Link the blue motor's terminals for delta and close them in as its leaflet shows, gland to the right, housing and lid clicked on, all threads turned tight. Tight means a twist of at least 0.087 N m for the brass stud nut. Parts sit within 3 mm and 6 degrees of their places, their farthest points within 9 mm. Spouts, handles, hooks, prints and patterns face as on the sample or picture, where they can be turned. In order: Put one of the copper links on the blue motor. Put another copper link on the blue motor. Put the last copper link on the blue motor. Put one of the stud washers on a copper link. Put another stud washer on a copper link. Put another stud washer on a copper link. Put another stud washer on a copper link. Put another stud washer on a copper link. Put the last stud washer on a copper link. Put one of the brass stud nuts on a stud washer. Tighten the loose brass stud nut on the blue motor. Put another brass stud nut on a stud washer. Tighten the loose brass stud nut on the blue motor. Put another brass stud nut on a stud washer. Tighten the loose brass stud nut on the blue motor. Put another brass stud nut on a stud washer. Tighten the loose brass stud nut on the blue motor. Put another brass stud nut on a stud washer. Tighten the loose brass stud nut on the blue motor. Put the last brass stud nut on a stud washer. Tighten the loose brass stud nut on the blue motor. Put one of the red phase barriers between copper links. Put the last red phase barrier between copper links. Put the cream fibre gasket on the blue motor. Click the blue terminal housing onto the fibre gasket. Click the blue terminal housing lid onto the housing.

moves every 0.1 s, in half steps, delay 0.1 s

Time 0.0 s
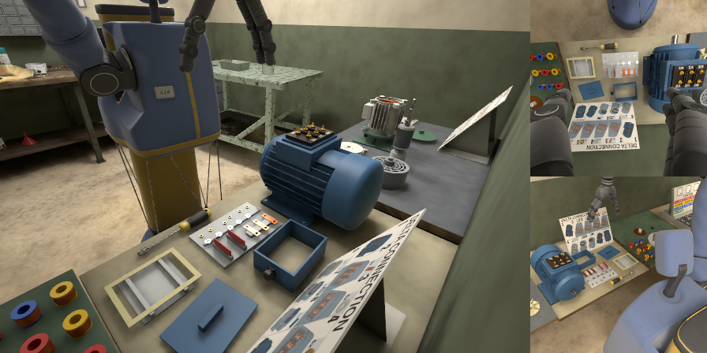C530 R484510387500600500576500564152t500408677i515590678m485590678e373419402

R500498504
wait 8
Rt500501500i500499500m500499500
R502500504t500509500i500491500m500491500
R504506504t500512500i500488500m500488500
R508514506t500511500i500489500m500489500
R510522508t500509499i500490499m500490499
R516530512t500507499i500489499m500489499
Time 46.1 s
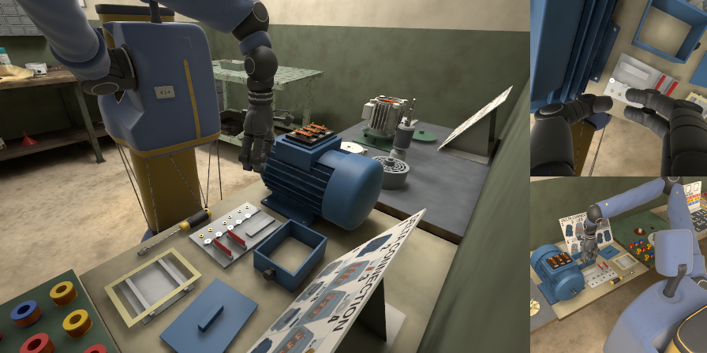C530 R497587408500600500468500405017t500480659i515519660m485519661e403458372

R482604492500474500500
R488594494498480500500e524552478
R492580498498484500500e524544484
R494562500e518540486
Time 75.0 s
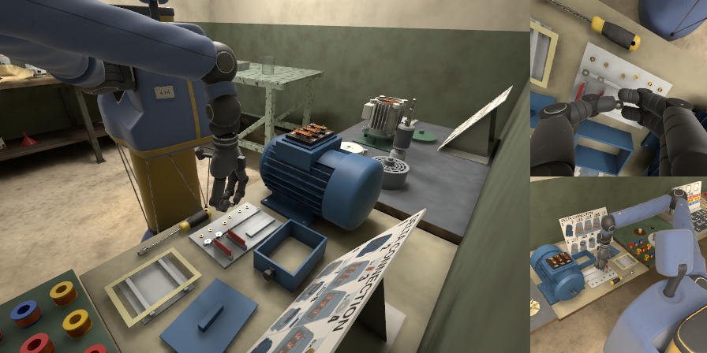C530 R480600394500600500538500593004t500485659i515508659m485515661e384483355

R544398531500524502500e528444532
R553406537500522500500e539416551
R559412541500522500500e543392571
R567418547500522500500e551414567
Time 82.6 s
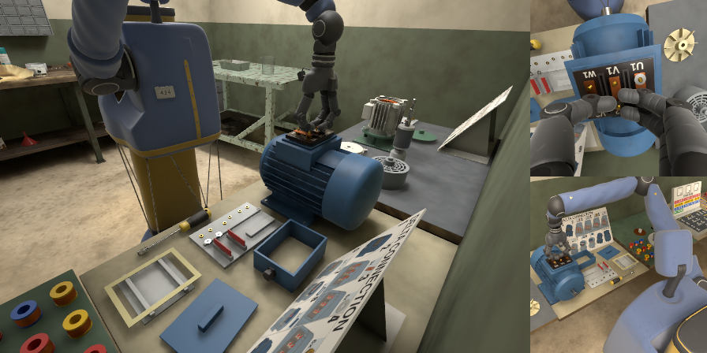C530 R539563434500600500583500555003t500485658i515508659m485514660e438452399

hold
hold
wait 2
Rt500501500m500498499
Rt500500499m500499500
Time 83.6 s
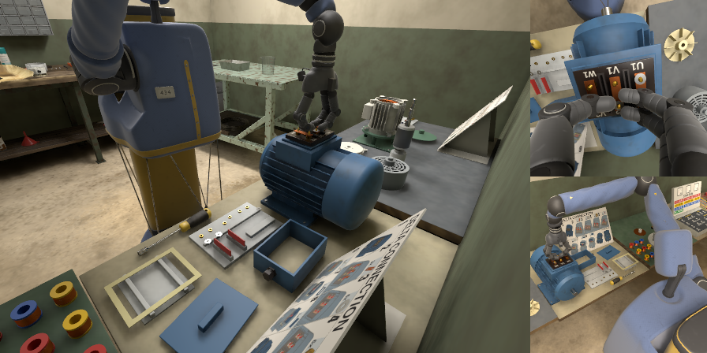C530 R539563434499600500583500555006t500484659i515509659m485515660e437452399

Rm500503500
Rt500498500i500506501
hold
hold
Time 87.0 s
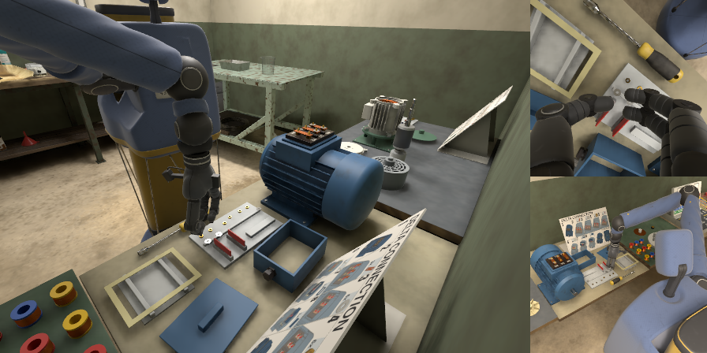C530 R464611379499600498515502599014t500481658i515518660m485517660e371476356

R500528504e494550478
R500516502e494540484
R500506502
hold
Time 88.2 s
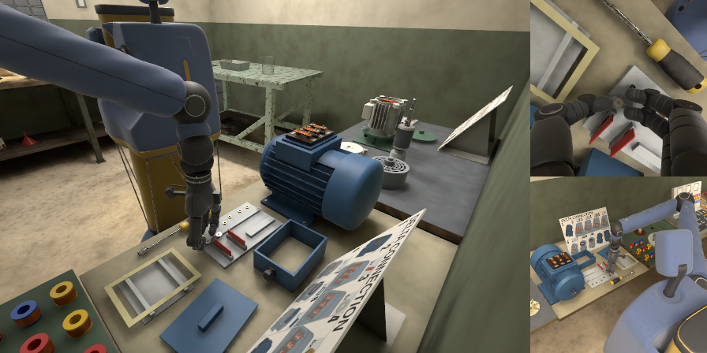C530 R464621378499600498513503599017t500479658i515519660m485519660e372487352

R502506502
R502504502
R500502502
R500500502
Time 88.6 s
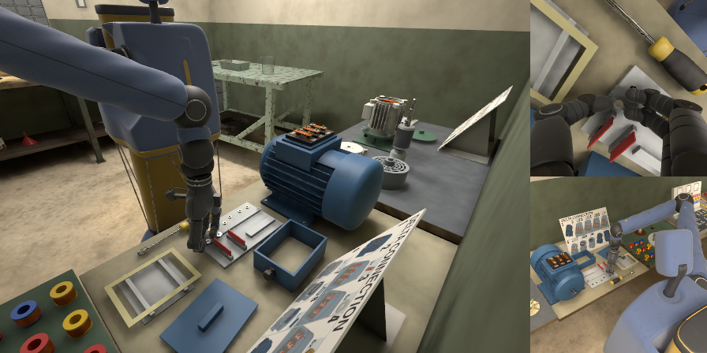C530 R464623378499600497513503599017t500479658i515519660m485519660e373488351

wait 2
Rt500505500i500495500m500497501
Rt500506500m500496501
Ri500495500
Rt500504500i500494499m500495500
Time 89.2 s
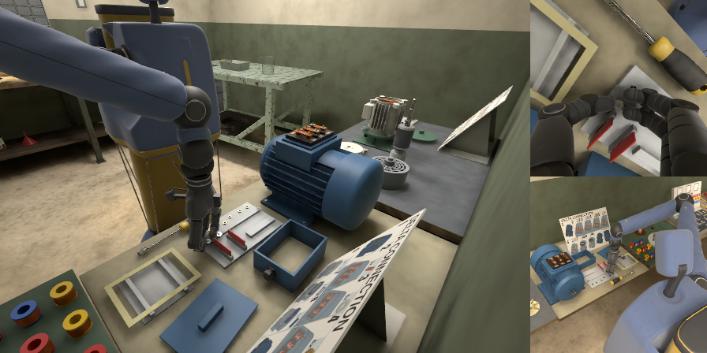C530 R464623378499600498513503599009t500484658i515515660m485516660e372488351

Rt500498500i500495499m500500501
Ri500495500
Rt500500499i500501500
Rt500503499i500500499m500498499
Rt500504499i500500499m500497499
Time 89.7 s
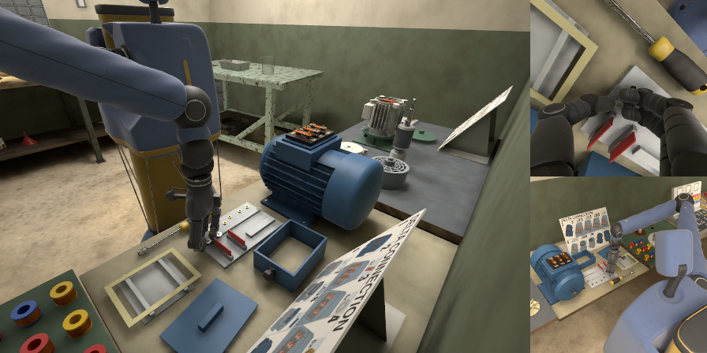C530 R464623378499600498513502599007t500483658i515509660m485515660e372488351

Rt500503499
Ri500499500
hold
Ri500499500
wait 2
R500490504
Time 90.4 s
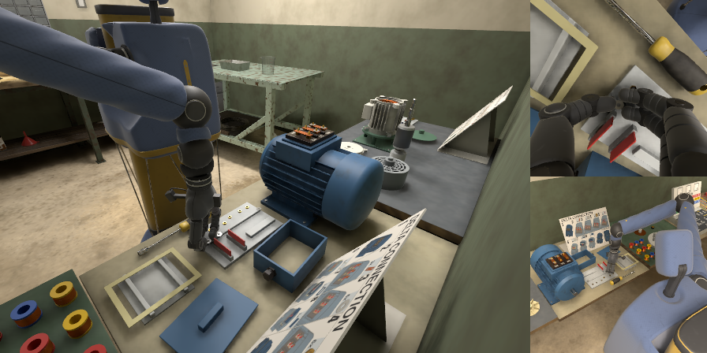C530 R464623378499600498513502599005t500485658i515509659m485515660e372488351

R500480504
R500466502
R502450502
R504432506e486464512
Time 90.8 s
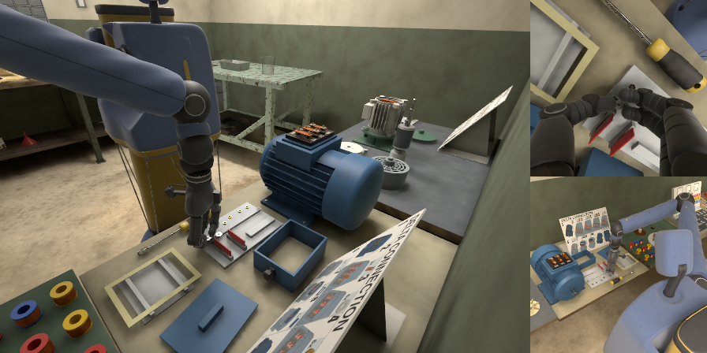C530 R464618378499600497513503599005t500485658i515509659m485516660e370485352

R510420512500498500500e490456516
R518406518e496450520
R528396526e504446524
R539398535502500500500e518446528
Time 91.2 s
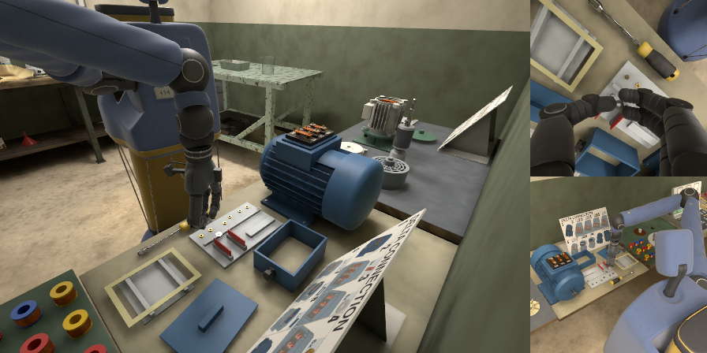C530 R466600380500600497512503599005t500485658i515509659m485516660e370473357

R545404541e530448530
R553410547e540452529
R561416555502498502500e552456531
R567424561e560460533
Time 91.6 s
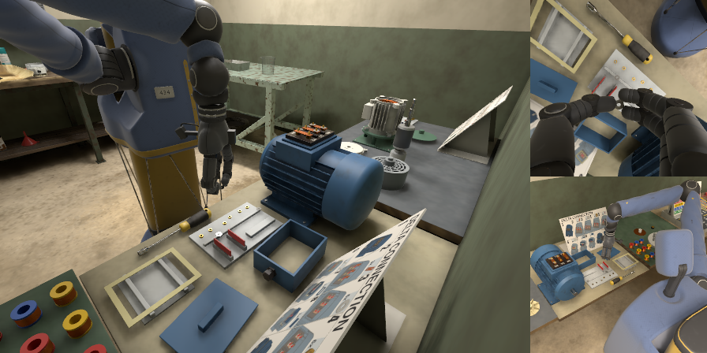C530 R477580389500600498512502599005t500485658i515509659m485516661e378462364

R569434563e563458539
R571442565e565438557
R575446569e569440561
R577452573500498498500e571464549
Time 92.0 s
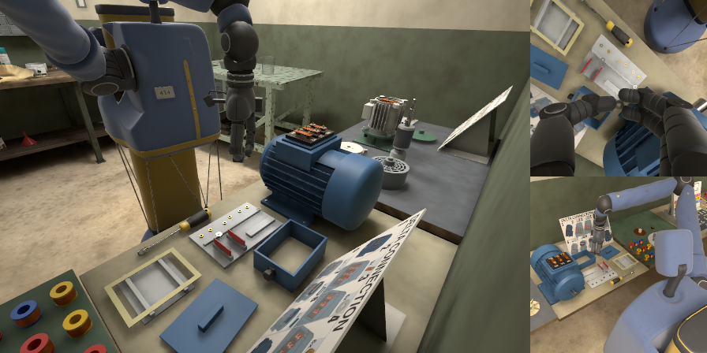C530 R492567403499600499511501599005t500485658i515509659m485516661e393449376

R579460573502498498500e573482541
R581466573e577488541
R583470575e581492545
R581478577e581496547
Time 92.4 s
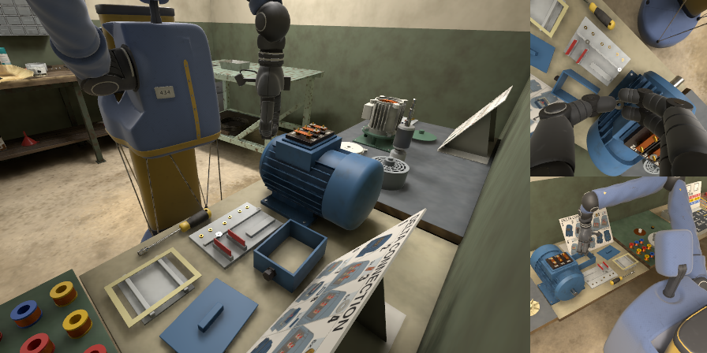C530 R507559416499600499510501599005t500485658i515509659m485516661e406446383

R581482577e579500547
R573490569502498498500e573504543
R563496559
R547504545
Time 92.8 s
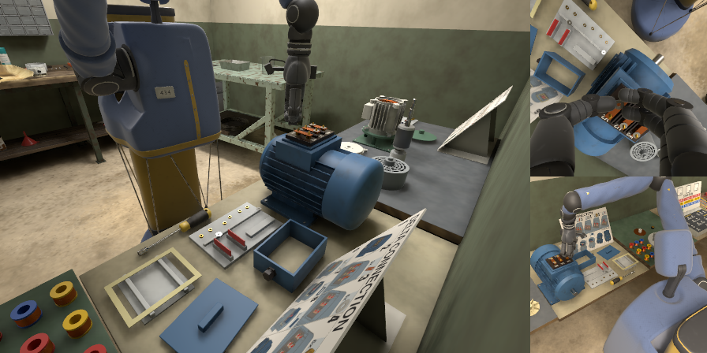C530 R524556431499600500510500600005t500485658i515509659m485516661e423444394

R535510535
R518514520t500503499m500496498
R506514508
hold
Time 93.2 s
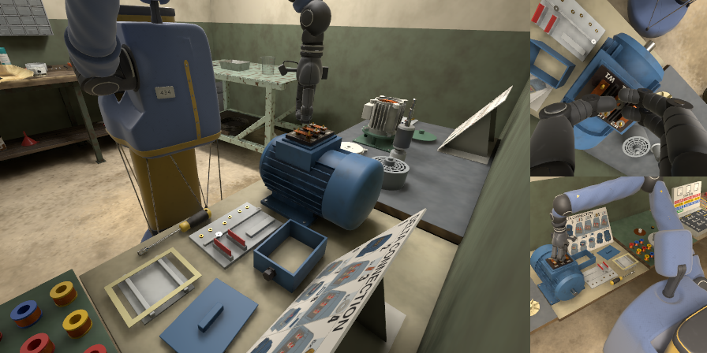C530 R532558439500600500509500600005t500485658i515509659m485516661e432447398

R500500502
hold
hold
R500502502
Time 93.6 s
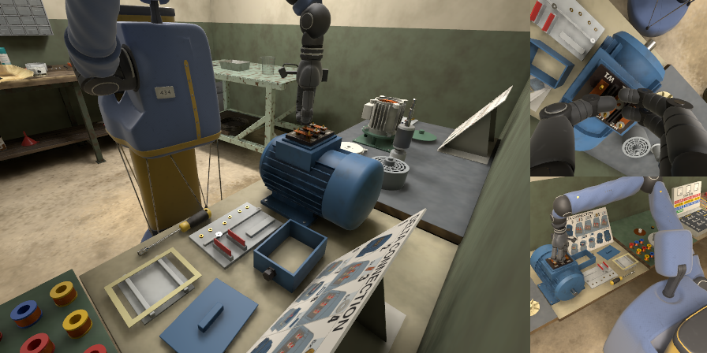C530 R532559439500600500509500600005t500485659i515509659m485516661e432447398

R498504502
R498504502
R500502502
hold
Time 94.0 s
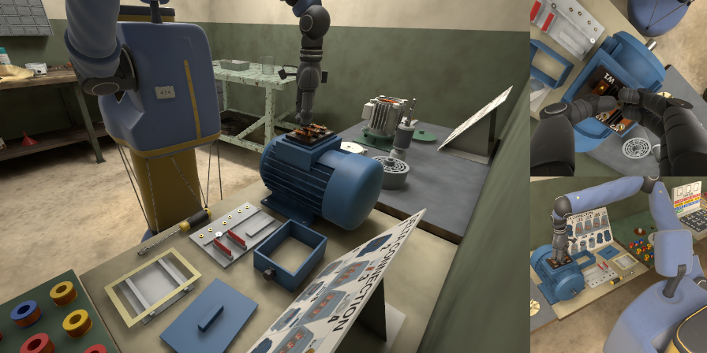C530 R532560439500600501509499600005t500485659i515509659m485516661e432448398

hold
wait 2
R500500502498500500500
hold
hold
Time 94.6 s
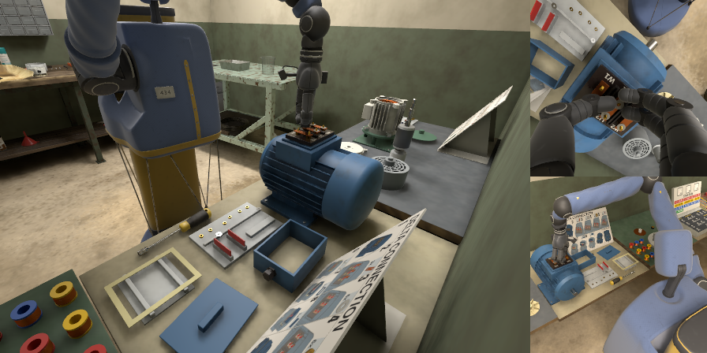C530 R532560438500600500509500600005t500485659i515509659m485516661e432448398

hold
hold
R500496504
hold
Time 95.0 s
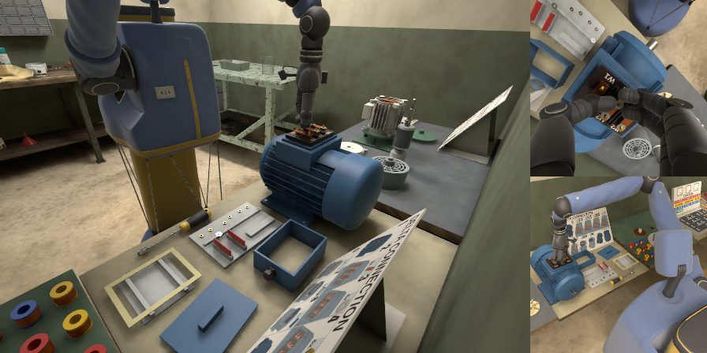C530 R532560438500600500509500600005t500485659i515509659m485516661e432448398

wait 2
R500500502
R498504502
R498506504
R500506504
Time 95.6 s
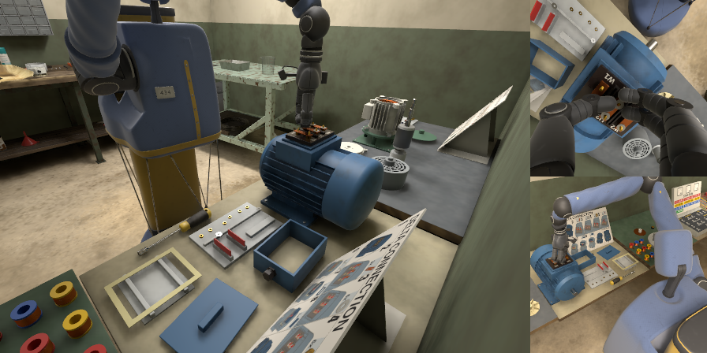C530 R532561438500600500509500600005t500485659i515509659m485516661e432448398

R500506504
R500508502
hold
hold
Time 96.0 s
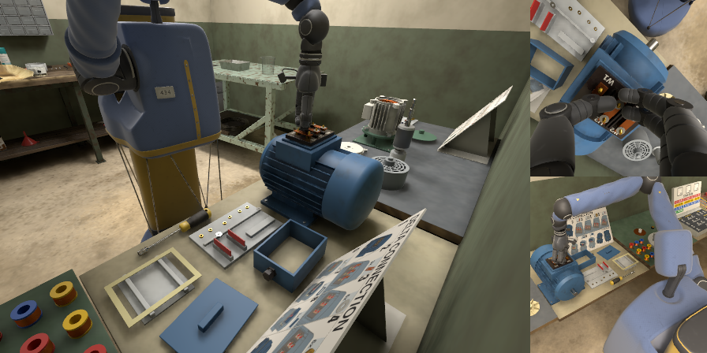C530 R532563439500600500509500600005t500485659i515509659m485516660e433449397

hold
R500498504
hold
hold
hold
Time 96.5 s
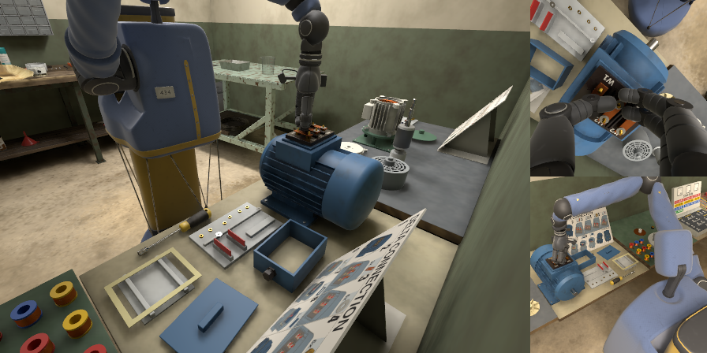C530 R532563439500600500509500600005t500485659i515509659m485516660e433449397

hold
Rt500502499m500497499
Rt500501500m500499500
Rt500499500i500501500m500501500
Rt500497500i500503500m500503500
Rt500495500i500505500m500505500
Rt500495500i500509501m500505500
hold
Rm500500499
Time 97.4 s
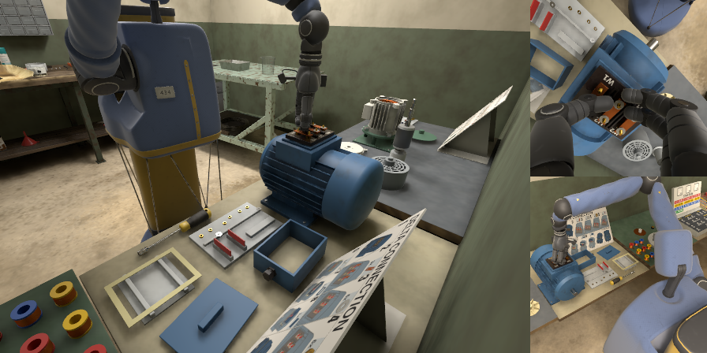C530 R532563439500600500509500600016t500480659i515516660m485521660e433449397

Rm500498500
Ri500501500
Ri500501500m500499500
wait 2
R500490502
R500480502
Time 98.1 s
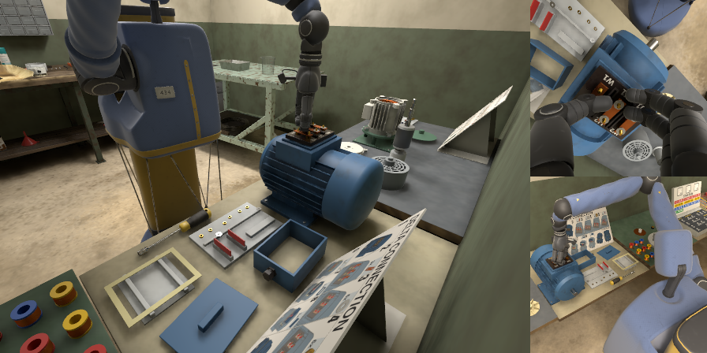C530 R532562439500600500509500600017t500479659i515519660m485519660e433449397

R496468498
R488460492
R470460476
R451468461500504502500
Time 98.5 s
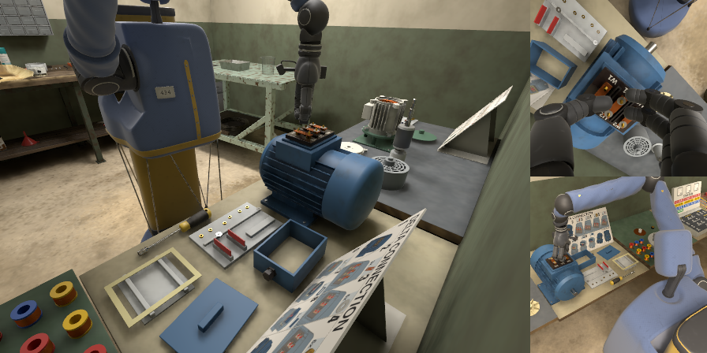C530 R530556437500600500509500600017t500479659i515519660m485519660e430446397

R435482445500506502500e433492461
R425496435500508500500e423498453
R419510431500510500500e419508445
R419520433500510502500e423516445
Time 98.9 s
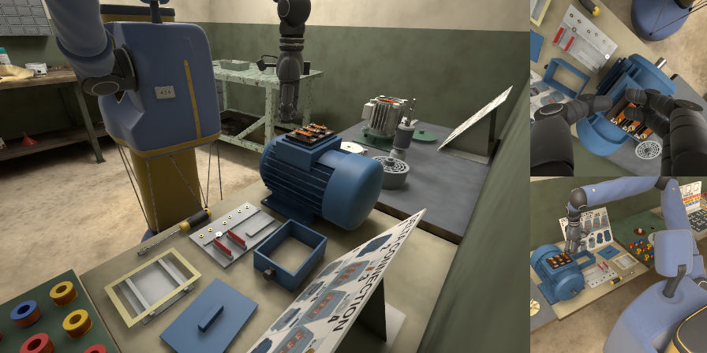C530 R513554422501600500515500599017t500479659i515519660m485519660e410445387

R421528437500508502500e427522449
R423536437500508502500e429526451
R425544439500510502500e433530451
R429550441498510500500e437534453
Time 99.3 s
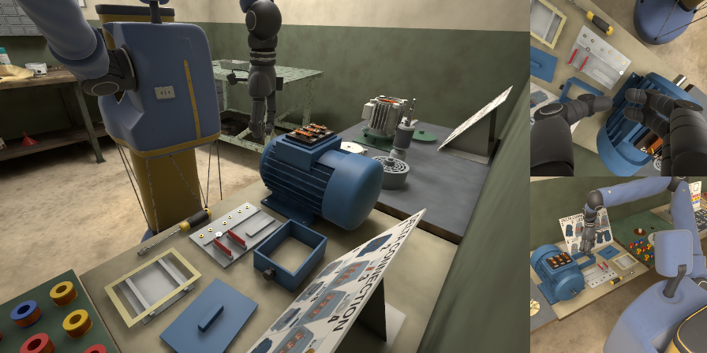C530 R496562408500600501522499598017t500479659i515519660m485519660e394450376

R433560445498508500500e441540455
R435566447498508502500e447546457
R441572451500510502500e453550459
R447578457500510500500e459552461
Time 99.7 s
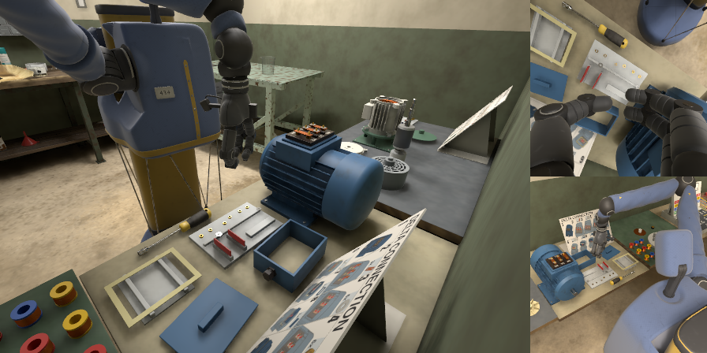C530 R482576396500600500528500596017t500479659i515519660m485519660e382459367

R451586463498508500500e467554460
R458588467498508500500e477558464
R466594475500510500500e488562466
R474596480500510500500e496564468
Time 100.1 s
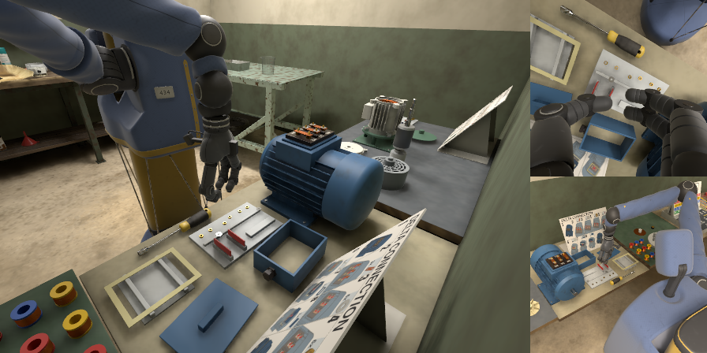C530 R474594388500600500534500594017t500479659i515519660m485519660e377467361

R482590488498506500500e504562472
R488578492498504500500e508552480
R494562498e508542484
R498546500e508532488
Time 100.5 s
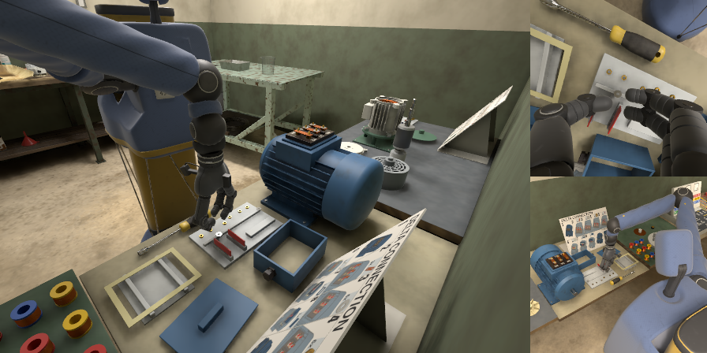C530 R470613385499600500538500592017t500479659i515519660m485519660e378479355

R498530502
R500518502
hold
R500500502
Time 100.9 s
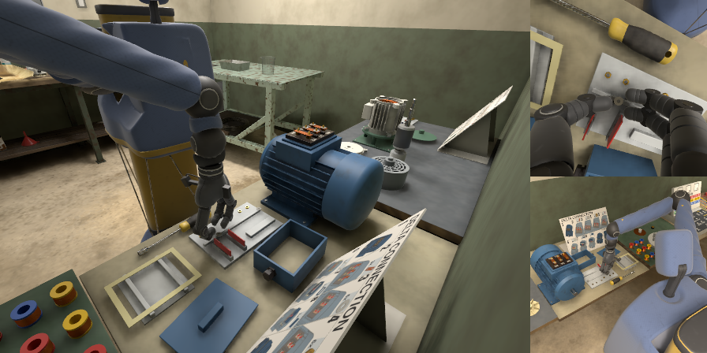C530 R470619385499600500538500592017t500479659i515519660m485519660e379484353

hold
hold
R500504502500498500500
R500512504
R500514504500498500500
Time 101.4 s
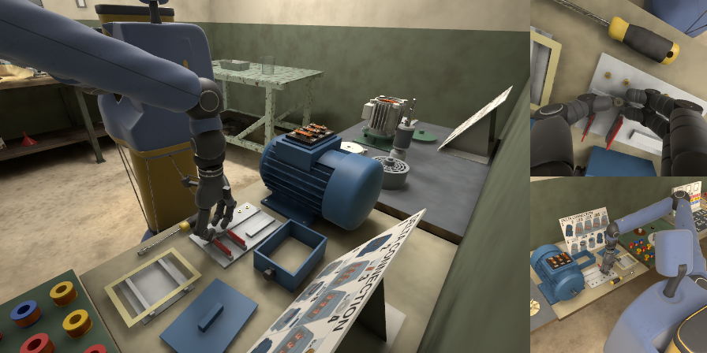C530 R470621385500600500537500593017t500479659i515519660m485519660e380485353

R502510502
R500506502
hold
hold
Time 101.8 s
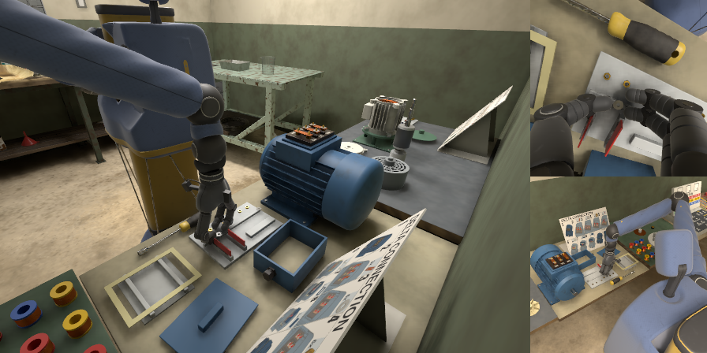C530 R470623385500600500537500593017t500479659i515519660m485519660e380486353

hold
R500500502
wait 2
Rt500504500i500496500m500496500
Rt500505500i500495500m500495500
Ri500495500
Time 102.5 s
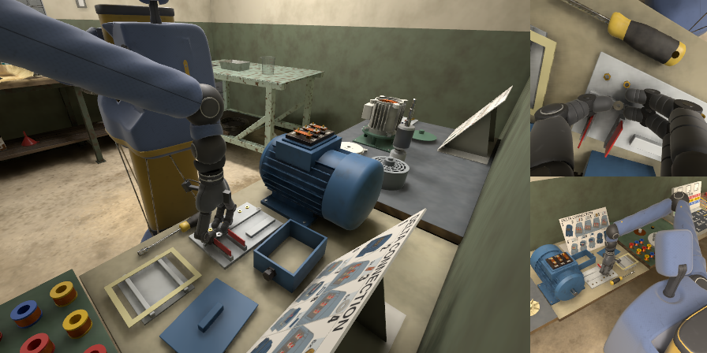C530 R470623385500600500537500593014t500481658i515518660m485517660e380487353

Rt500504500i500495500m500495500
Rt500498500i500495500m500500501
Ri500495500
Ri500495500
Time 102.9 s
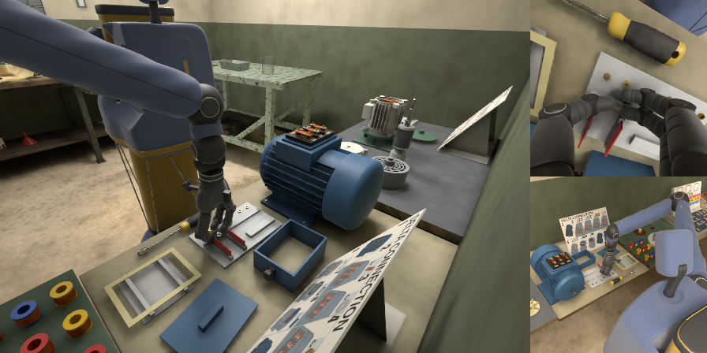C530 R470623385500600500537500593007t500483658i515511660m485515660e380487353

Rt500501500i500500499m500499500
Rt500504499i500500499m500497499
Ri500500499
hold
